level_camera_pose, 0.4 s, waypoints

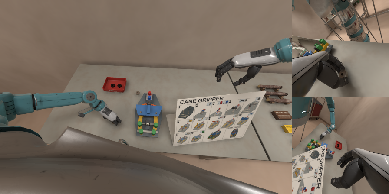R 317 312 276, 0 100 1, -89 0 45, 44, tips 15 17 124, 24 76 125, 7 76 125. L -200 646 232, 0 100 0, -91 0 41, 23, tips 15 -27 124, 24 -65 125, 6 -65 126. Base. Head 16 57. Camera 1424, 0 84 54, 100 0 0
R579578319500600501411500545044t500500500i500500500m500500500 L450661308500600500409500541023t500500500i500500500m500500500 B500500500 E500500

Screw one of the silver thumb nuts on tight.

Rm500501500 L452653308500600500406500534008t501486496i499507498m499507497
